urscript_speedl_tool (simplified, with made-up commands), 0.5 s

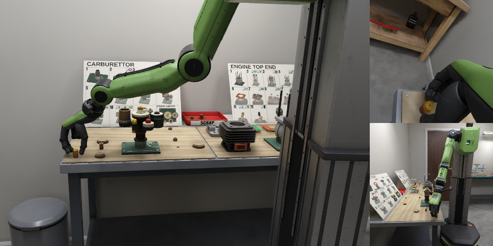R -337 388 1014, 1 100 -2, -94 1 35, 30, tips 15 24 124, 24 69 125, 6 70 126, -10 40 66. Base. Camera 414, 1 27 96, 100 -4 0

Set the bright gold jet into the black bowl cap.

speedl(in_tool([0.000, 0.000, 0.000, 0.00, 0.00, 0.00]), a=5)
rq_move(222)
set_thumb([0.000, 0.010, 0.000])
set_index([0.000, -0.016, 0.000])
set_middle([0.000, -0.019, -0.001])
set_ring([0.000, 0.000, 0.000])
set_base([0.000, 0.000, 0.000])
